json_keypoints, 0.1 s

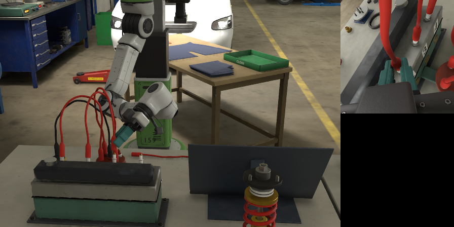R 895 12 986, 61 -57 -55, -77 -59 -25, 16. Base. Camera 2138 318 1578, -93 -9 -36, -9 100 -1
{"arm": {"points": [822.0, 80.2, 1052.0, 909.0, 22.1, 990.6, 881.4, 1.2, 981.7]}, "base": [0.0, 0.0, 0.000]}

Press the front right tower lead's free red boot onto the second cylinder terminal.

{"arm": {"points": [823.8, 80.3, 1044.3, 904.7, 17.6, 980.8, 889.3, 5.8, 975.9]}}
